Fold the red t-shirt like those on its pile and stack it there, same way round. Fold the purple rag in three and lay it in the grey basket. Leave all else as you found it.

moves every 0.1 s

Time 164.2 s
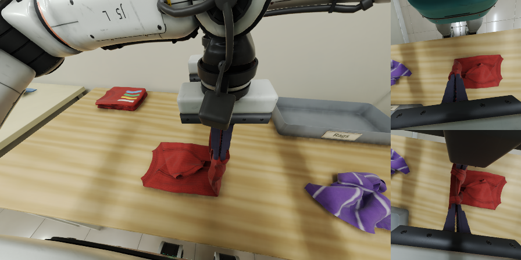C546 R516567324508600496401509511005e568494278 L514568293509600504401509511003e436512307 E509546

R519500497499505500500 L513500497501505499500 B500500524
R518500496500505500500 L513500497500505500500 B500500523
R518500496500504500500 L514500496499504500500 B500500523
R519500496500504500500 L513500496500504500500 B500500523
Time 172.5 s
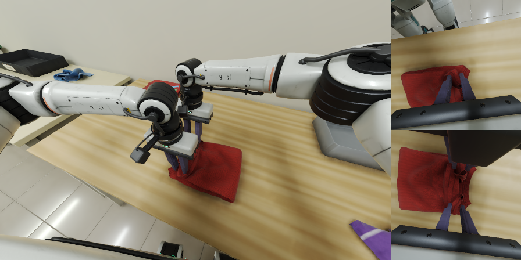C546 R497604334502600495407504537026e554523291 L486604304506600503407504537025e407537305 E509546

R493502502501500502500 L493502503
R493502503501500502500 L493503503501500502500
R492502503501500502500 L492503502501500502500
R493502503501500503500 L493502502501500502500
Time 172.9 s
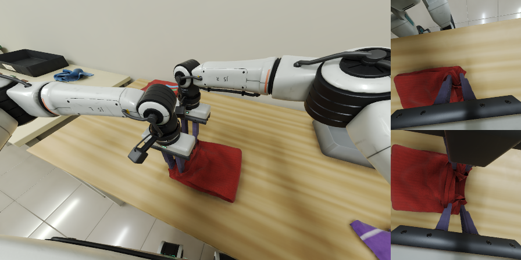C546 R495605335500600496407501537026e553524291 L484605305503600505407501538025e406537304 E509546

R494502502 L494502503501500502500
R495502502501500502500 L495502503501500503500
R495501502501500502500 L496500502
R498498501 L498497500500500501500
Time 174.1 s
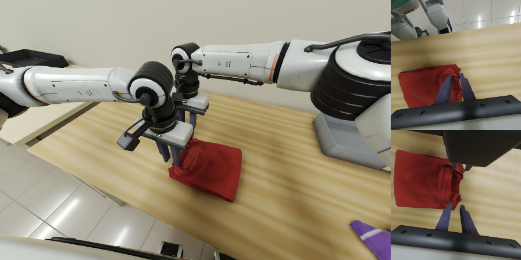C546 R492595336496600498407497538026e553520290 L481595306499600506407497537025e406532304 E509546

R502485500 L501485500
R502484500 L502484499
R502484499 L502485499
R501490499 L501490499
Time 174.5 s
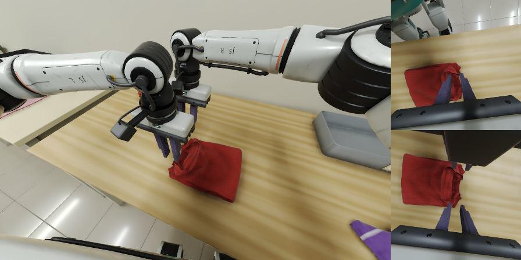C546 R492588336496600498407497538026e553516290 L481588306499600506407497537025e407528304 E509546

hold
hold
hold
R513499499500497500500 L501501500500497500503
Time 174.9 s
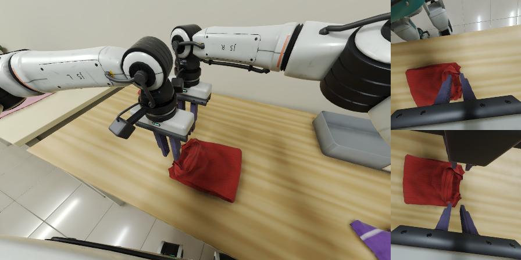C546 R493587335496600498407497537026e553516289 L481587306499600506407497537025e407528304 E509546

R527497497501494499500 L501500500499495499504
R532496496501493499500 L502500500499494498500e498496498
R531496494500493499500 L502500500499494498507
R531496493500493499500 L502500500499494499500
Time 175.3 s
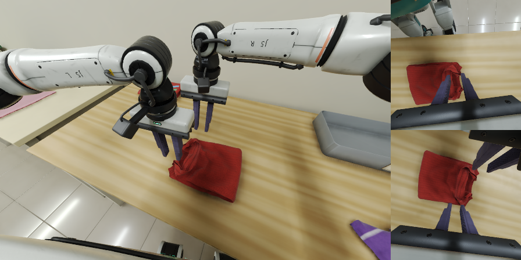C546 R507585333497600499404498527026e566513288 L482587306501600504404499528032e407527304 E509546

R532495493501493499500 L503500501498493499500
R532495491500494499500 L504500501499489499500
R532495490500494499500 L504500501500485499500
R532495489500493498500 L506501501500484500500
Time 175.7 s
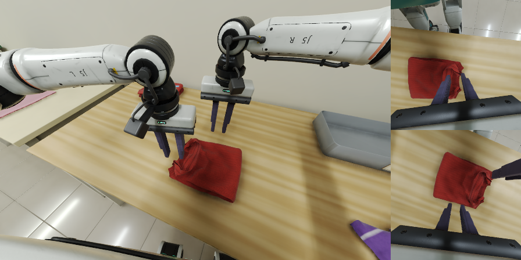C546 R521583329499600500401499517026e580511284 L484587307501600503401501510032e408527304 E509546

R533495488500492498500e527492487 L508501502499483500503
R534495486500491499500 L509501503499483500500
R535493484500488500500 L510502503500483500505
R536493482499487500500 L511503504500483500500
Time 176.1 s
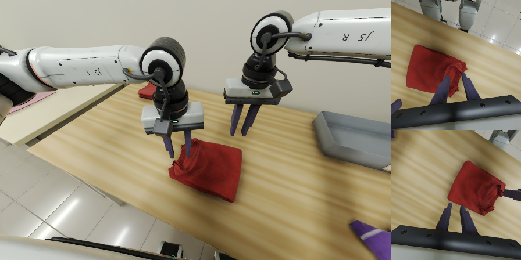C546 R536580323499600501400499501026e594508277 L488588308500600503401501484037e412526306 E509546

R538492480499487499500 L512502504499484500500
R538492479500487499500 L512503504499484500500
R538492477500487500500 L513503504500483499500
R537491476499487500500 L514503504500483499500
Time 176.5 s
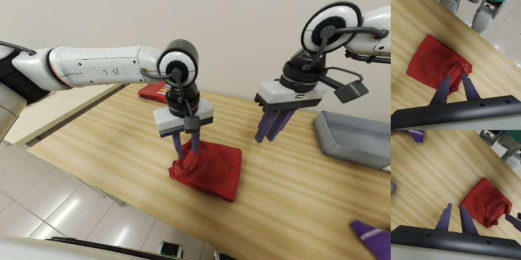C546 R553577313499600501402500481026e609509266 L494589310500600502409501459037e418526307 E509546

R536491476499487500500 L513504504500483500503
R534492476499487499500 L513504505500483500500
R532493476499487499500e522504470 L513504505500484500505
R528493477499487500500 L513504504500484499500
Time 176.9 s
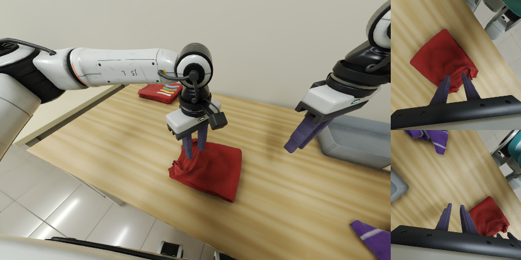C546 R567573302500600501408500461026e621512252 L500591312500600501422500437037e424526309 E509546

R525494478499487500500 L512505503500483499506
R522495479499488499500 L511505503499483500500
R519495479500488499500 L510505503499483500507
R517495479500489500500 L508506502500483500500
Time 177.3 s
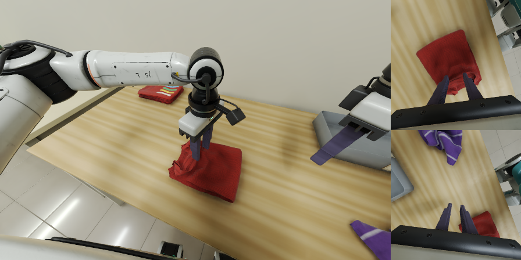C546 R577571293500600501417500445026e628516241 L504593313500600500441500419044e429527310 E509546

R516495477499489500500 L507506501500484499500
R515496476499489500500 L505506501500484499500
R513496476500489500500 L503506501500484500500
R511496475500489499500 L503508500500490500500
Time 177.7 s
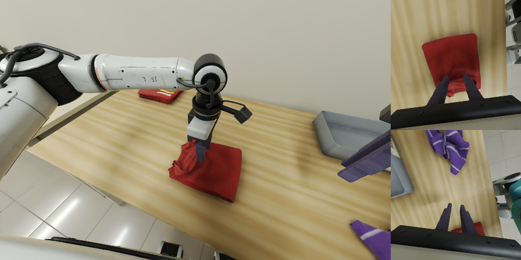C546 R583569282500600501427500431026e632521230 L506596313500600500462500407044e431528310 E509546

R510496475499489499500 L502510499500497500503
R508497474499489500500 L501512500
R506497474499489500500 L501514500e499502500
R503497474499488500500 L500516500e499503500
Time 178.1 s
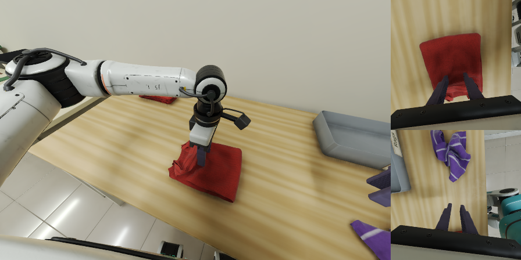C546 R586567271500600501440500420026e634525220 L507601313500600500463500407047e432530311 E509546

R501498476499489500500 L500515500e501508501
R501499485499494500500 L500509500e501507501
Le500501500
L500501500500500500497
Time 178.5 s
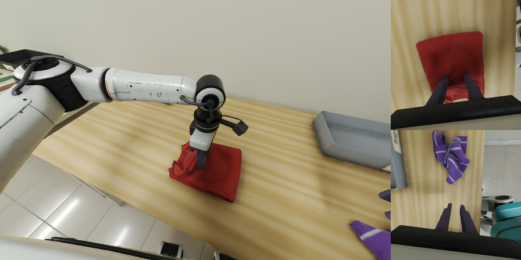C546 R586567265500600500447500415026e635528215 L507605313500600500463500407047e432532311 E509546

R500499501500500500500
hold
L500499500500500500496
hold
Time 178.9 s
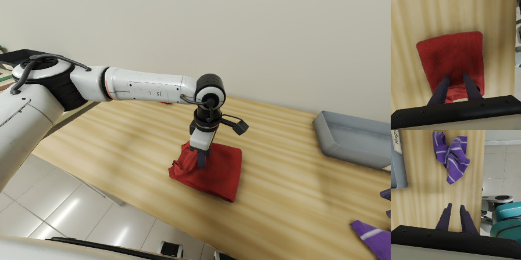C546 R586567265500600500447500415026e635528216 L507605313500600500463500407043e432532311 E509546

L500500500500500500503
hold
hold
L496500502
L492500503
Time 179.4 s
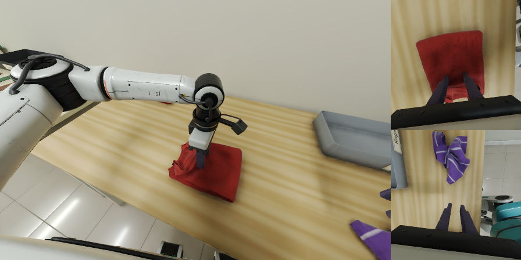C546 R586567265500600500447500415026e635528216 L506605314500600500463500407046e431532311 E509546

L490501504
L491501504
L491501504
L491501503
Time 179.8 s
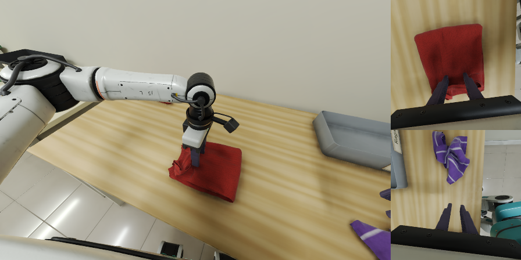C546 R586567265500600500447500415026e635528216 L502605315500600500463500407046e427532310 E509546

L491501503
L492501503
L492501503
L491501504
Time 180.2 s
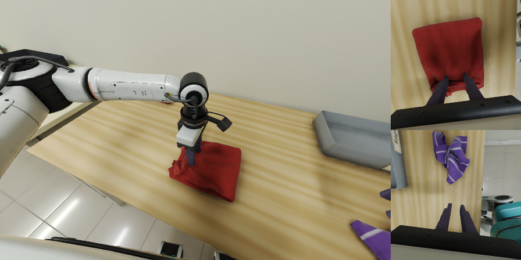C546 R586567265500600500447500415026e635528216 L498606316500600500463500407046e424532310 E509546

L491501504
L491502504
L490502504
L491502504
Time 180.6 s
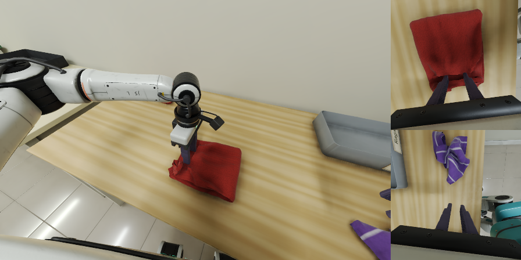C546 R586567265500600500447500415026e635528216 L494606318500600500463500407046e420533309 E509546

L491502503
L491502503
L492502503
L493502503
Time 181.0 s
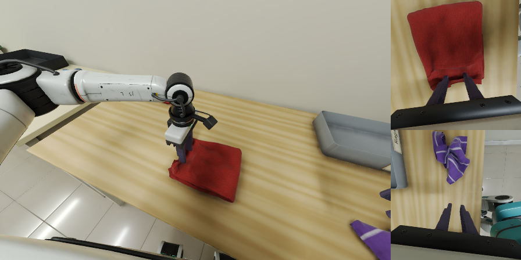C546 R586567265500600500447500415026e635528216 L490607320500600500463500407046e417533308 E509546

L494501502
L495501502
L497501502
L498500501
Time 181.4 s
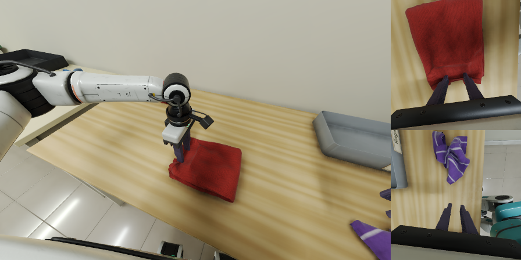C546 R586567265500600500447500415026e635528216 L488608320500600500463500407046e415534307 E509546

L499496500
L500492500
L500487500
L500483500
